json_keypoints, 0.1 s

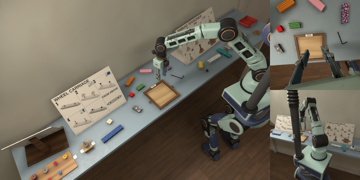R 390 455 155, 0 -1 -100, 37 -93 1, 50. Base. Camera -395 926 1217, 58 -19 -79, -44 -89 -10
{"arm": {"points": [390.6, 456.2, 275.3, 377.3, 487.9, 155.1, 402.9, 422.7, 155.5]}, "base": [0.0, 0.0, 0.000]}

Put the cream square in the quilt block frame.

{"arm": {"points": [390.4, 511.3, 253.3, 375.3, 543.6, 133.4, 405.6, 479.9, 133.2]}}
